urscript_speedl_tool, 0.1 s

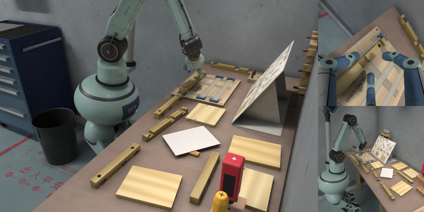R 184 530 1339, 19 74 64, 98 -10 -17, 55, tips 0 -36 147, 30 18 147, -31 18 146. Base. Camera 620, -1 48 87, 100 2 0

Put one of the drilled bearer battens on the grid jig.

speedl(in_tool([-0.025, -0.005, -0.024, -0.07, -0.63, 0.26]), a=5)
rq_move(157)
set_thumb([0.000, 0.000, 0.000])
set_index([0.000, 0.000, 0.000])
set_middle([0.000, 0.000, 0.000])
set_base([0.000, 0.000, 0.00])
